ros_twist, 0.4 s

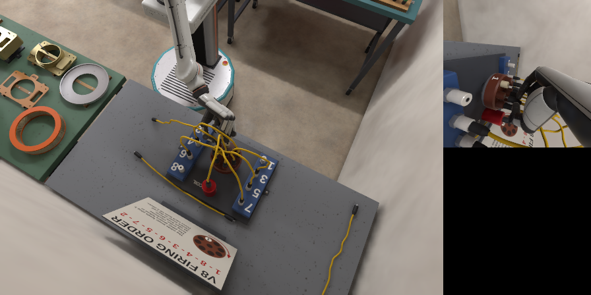R 676 592 157, 79 27 -55, -32 95 1, 2, tips 25 50 154, 26 81 156, 9 64 89, -14 61 79, -31 60 72. Base. Camera 1017 802 1129, -32 -18 -93, -47 88 -1

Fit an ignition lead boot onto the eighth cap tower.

twist: {linear: {x: 0.015, y: 0.018, z: -0.014}, angular: {x: 0.01, y: -0.03, z: 0.00}}
gripper: {position: 0.000}
thumb: {thumb_x: 0.000, thumb_y: 0.000, thumb_z: 0.000}
index: {index_x: 0.000, index_y: 0.000, index_z: 0.000}
middle: {middle_x: 0.000, middle_y: 0.000, middle_z: 0.000}
ring: {ring_x: 0.000, ring_y: 0.000, ring_z: 0.000}
little: {little_x: 0.000, little_y: 0.000, little_z: 0.000}
cmd_vel: {linear: {x: 0.000, y: 0.000}, angular: {z: 0.000}}
